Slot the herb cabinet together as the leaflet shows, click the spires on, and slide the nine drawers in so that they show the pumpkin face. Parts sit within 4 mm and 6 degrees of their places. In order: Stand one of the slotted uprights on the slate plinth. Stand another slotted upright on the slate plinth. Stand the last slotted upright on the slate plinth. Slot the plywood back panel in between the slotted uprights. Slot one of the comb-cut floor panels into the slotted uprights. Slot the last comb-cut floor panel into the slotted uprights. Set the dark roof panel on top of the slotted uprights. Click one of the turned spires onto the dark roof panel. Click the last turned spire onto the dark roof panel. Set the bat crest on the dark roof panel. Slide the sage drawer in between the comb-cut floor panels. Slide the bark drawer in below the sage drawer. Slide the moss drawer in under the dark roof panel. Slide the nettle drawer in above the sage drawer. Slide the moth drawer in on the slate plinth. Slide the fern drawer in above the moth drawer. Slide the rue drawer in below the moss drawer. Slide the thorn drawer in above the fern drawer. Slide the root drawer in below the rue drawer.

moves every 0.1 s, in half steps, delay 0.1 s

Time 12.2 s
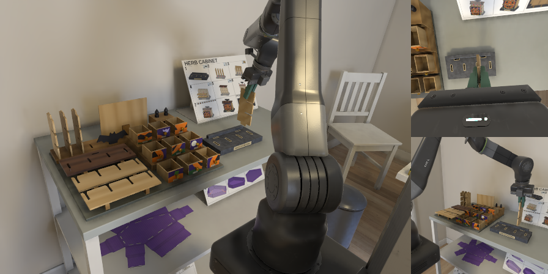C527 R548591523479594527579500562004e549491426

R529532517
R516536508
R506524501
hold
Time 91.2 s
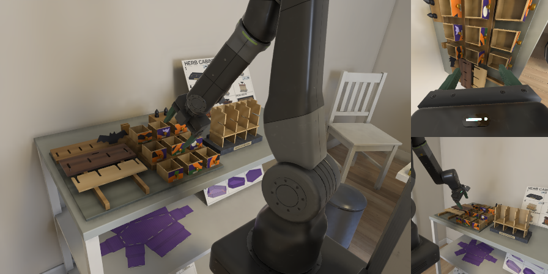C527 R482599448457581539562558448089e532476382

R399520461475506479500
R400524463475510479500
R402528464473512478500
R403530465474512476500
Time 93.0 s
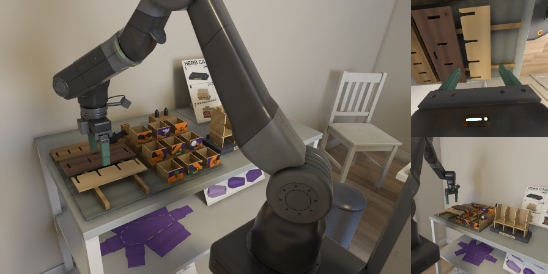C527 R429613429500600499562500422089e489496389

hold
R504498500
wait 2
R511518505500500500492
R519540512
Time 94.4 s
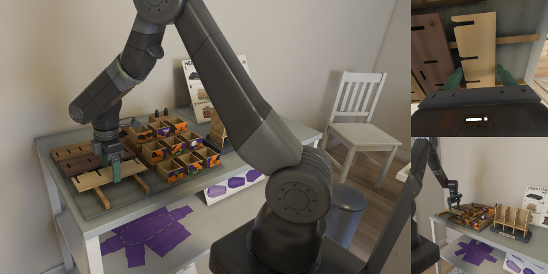C527 R434631434500600500562500422081e483503395

hold
R503498499500500500460
R503498499500500500460
R503498499500500500460
hold
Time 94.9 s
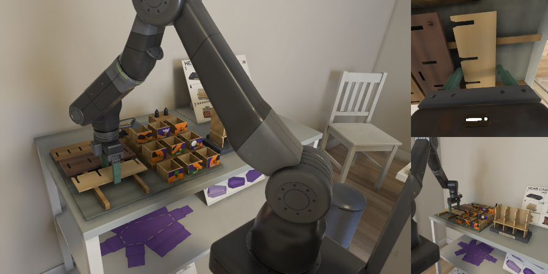C527 R434631434500600500562500422081e482503395

R502498501500500500460
R502498501500500500490
R503498499500500500490
R503498499500500500490
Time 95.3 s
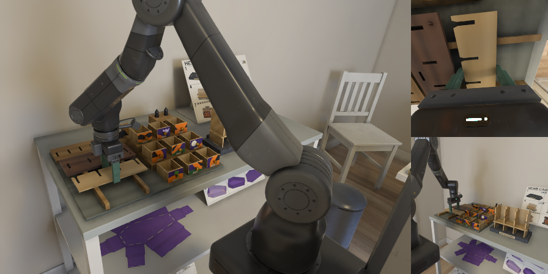C527 R434631433500600500562500422073e482503395

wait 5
R503472499
R504444500
R518420504
R536418509
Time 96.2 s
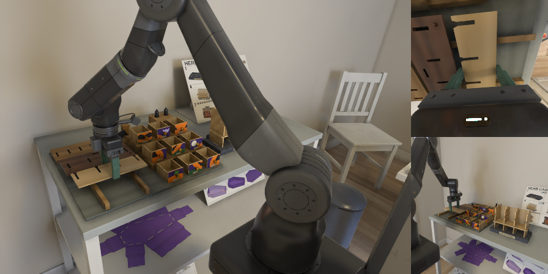C527 R434628434500600500562500422073e485500394

R565438517
R590466525
R602484529
R604490530
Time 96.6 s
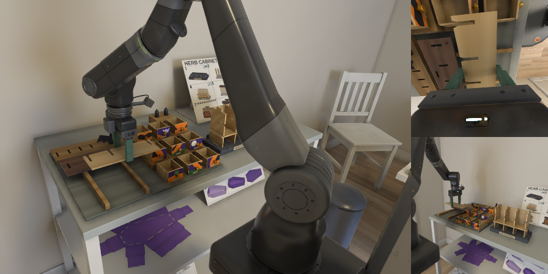C527 R447613437500600500562500422073e498491393

R605492528
R605492528
R605492528
R605492528
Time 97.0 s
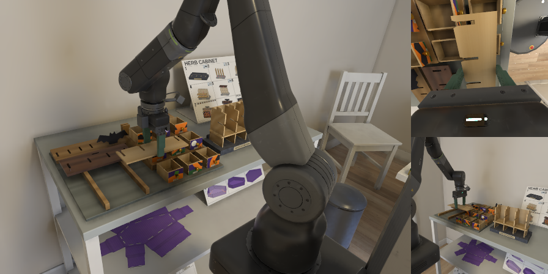C527 R469612443500600500562500422073e510485395

R603492531502500501500
R602494533
R602494538
R598496540
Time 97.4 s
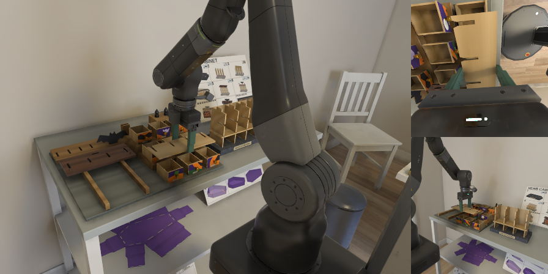C527 R491610450499600500562501422073e521482397

R596496546
R595498552
R592498557
R588500560
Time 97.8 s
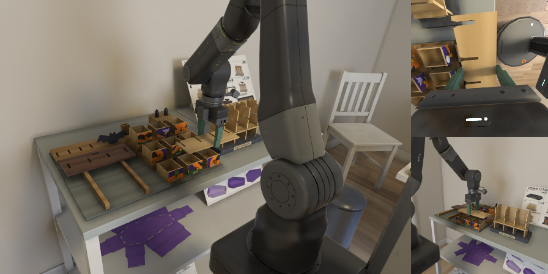C527 R511610460499600500562501422073e529481401

R585500563
R584502564
R583502566
R582500568
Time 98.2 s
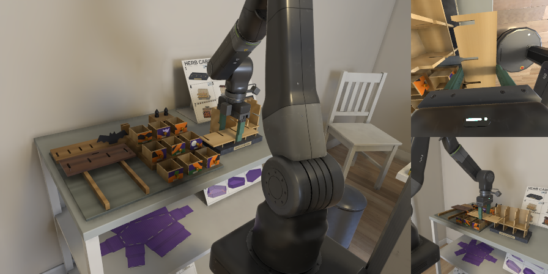C527 R530610473499600500562501422073e536483410

R582500568
R576500567
R562498556
R543498539
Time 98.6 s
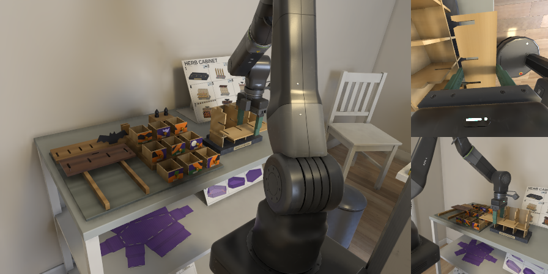C527 R545611486499600500562501422073e542488421

R521498520
R506498505
hold
R500498496
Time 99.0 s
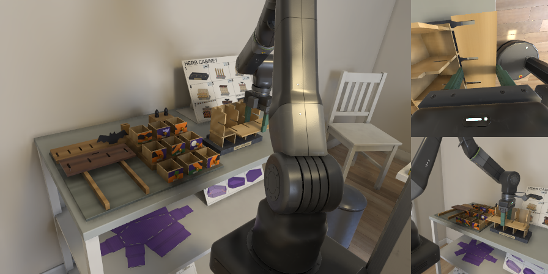C527 R553611494500600500562501422073e545490425

hold
hold
R497498496
R496498496
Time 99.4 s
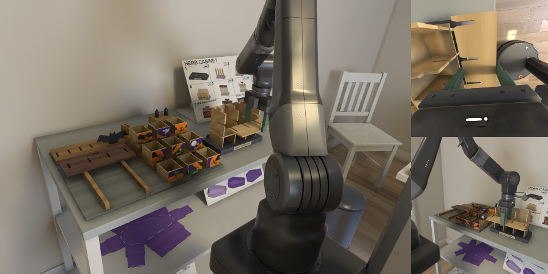C527 R553611494500600500562501422073e545490425

hold
hold
hold
R487496512
R476496526498500499500
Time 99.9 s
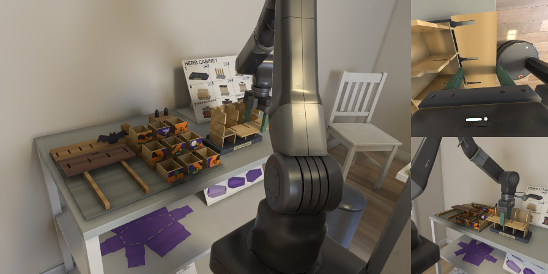C527 R553611494500600500562501422073e545490424

R469498536
R468498538
R470498534
R475498528
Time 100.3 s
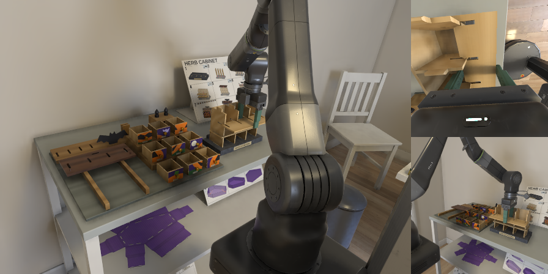C527 R546610502500600499562499422073e542493429

R480498521
R484498519
R486498515
R487498512
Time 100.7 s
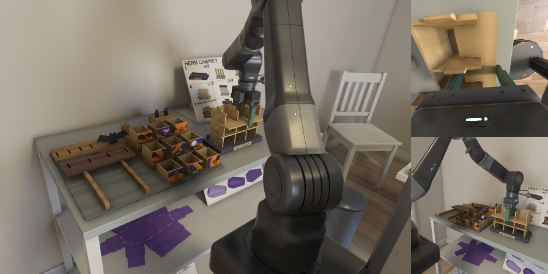C527 R542610507500600499562500422073e539496432

R491498504
hold
R499498497
hold
R501498498500500500510
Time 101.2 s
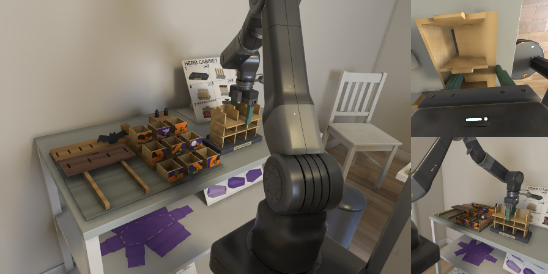C527 R541610508500600499562500422073e539497433

R499498497500500500508
R499498497
hold
hold
hold
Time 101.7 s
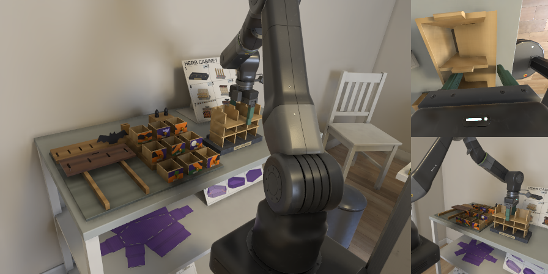C527 R541610508500600499562500422081e539497433

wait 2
R501482498
R501466498
R503464495
R504474491500500500460
R510484485500500500460
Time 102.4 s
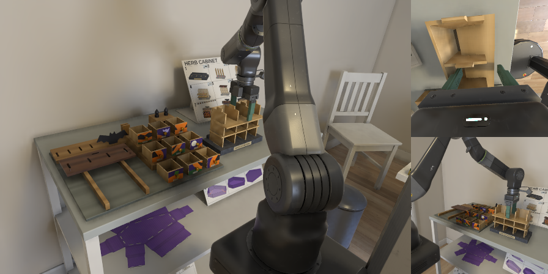C527 R541605508500600499562500422081e539495431

R516492477500500500460
R529496461
R538498447500500500460
R536500451500500500478
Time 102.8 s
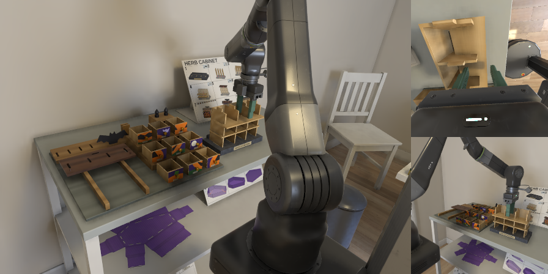C527 R545603504500600499562500422041e541492427

R528502462
R517510475
R509518482
R504524493
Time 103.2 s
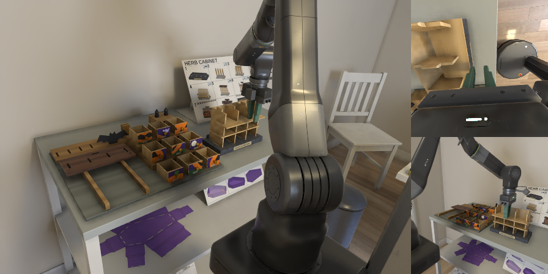C527 R551605495500600499562500422019e544489423

R498524499
R496518504
R493512505
R488506510
